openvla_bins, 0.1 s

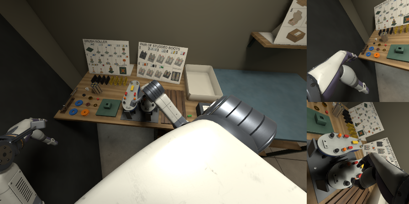R -27 -27 644, 20 44 88, -51 -72 48, 26, tips 16 19 124, 15 75 126, 6 44 74, -10 40 66, -22 39 59. L -437 125 425, -5 41 91, 69 67 -27, 96, tips 15 12 123, 21 -106 124, 4 -106 125, -13 -107 122, -28 -104 102. Base. Head -40 54. Camera 671, 0 -58 -81

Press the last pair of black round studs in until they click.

125 125 127 123 111 110 70 128 128 128 128 128 128 128 128 128 128 128 128 128 128 128 128 128 128 128 128 128 255 128 128 128 128 128 128 128 128 128 128 128 128 128 128 128 128 128 128 128 128
